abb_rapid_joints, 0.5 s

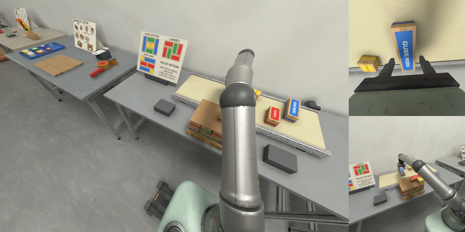R joints -34 52 -40 55 30 62 2, 754 181 79, 34 0 -94, 0 100 0, 68. Torso joints 356. Base. Camera -2 188 550, 55 32 -77, 50 -86 0
MoveAbsJ [-33.7,51.8,-40.4,55.3,30.2,61.9,1.6], vmax, fine, tool0;
g_MoveTo 67.8;
Set_torso [356.2];
Set_base [0.0,0.0,0.0];

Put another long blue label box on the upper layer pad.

MoveAbsJ [-32.7,55.2,-40.2,54.9,33.0,59.2,0.1], vmax, fine, tool0;
Set_base [0.0,-0.1,0.0];
